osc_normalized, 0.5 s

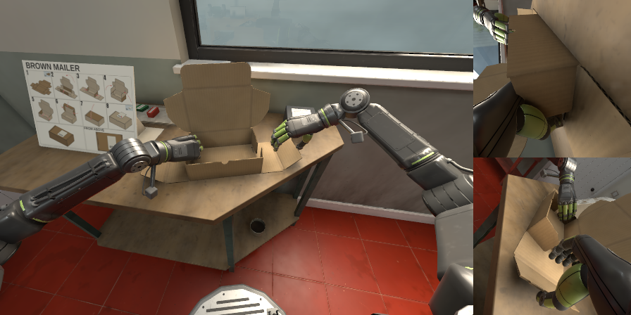R 524 -217 47, 20 22 -95, -1 98 22, 60, tips 15 9 124, 21 84 126, 4 84 125, -12 85 122, -27 87 109. L 560 107 23, 79 2 -61, -3 100 -1, 0, tips 15 -38 124, 21 -50 125, 4 -50 124, -13 -49 122, -27 -52 108. Base. Head -5 44. Camera 103 -9 422, 72 -7 -69, -9 -100 0

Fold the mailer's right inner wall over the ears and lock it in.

[-0.011, 0.258, -0.124, -0.014, -0.003, 0.000, -0.24, 0.006, 0.002, 0.000, 0.000, 0.000, 0.000, 0.000, 0.000, 0.000, 0.000, 0.000, 0.000, 0.000, 0.000, 0.000, -0.001, -0.002, -0.004, 0.000, 0.000, 0.000, 0.99, 0.000, 0.000, 0.000, 0.000, 0.000, 0.000, 0.000, 0.000, 0.000, 0.000, 0.000, 0.000, 0.000, 0.000, 0.000, 0.000, 0.000, 0.000, 0.000, 0.000]
